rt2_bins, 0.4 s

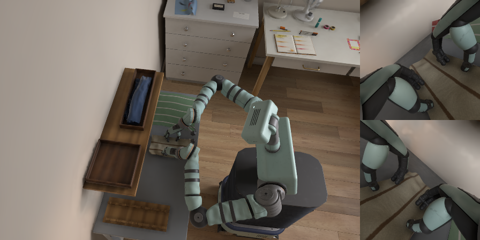R 597 -103 814, 2 20 -98, 99 16 6, 33, tips 13 17 104, 18 62 105, 3 62 105. L 595 -16 816, 5 -21 -98, -99 12 -8, 33, tips 12 -17 105, 18 -63 105, 4 -63 105. Base. Camera 522 623 2111, 3 -55 -83, -99 -11 4

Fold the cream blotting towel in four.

0 131 128 128 128 128 128 188 128 134 128 128 121 128 128 122 128 130 128 128 128 128 128 195 128 121 128 128 135 128 128 135 128 128 128 128
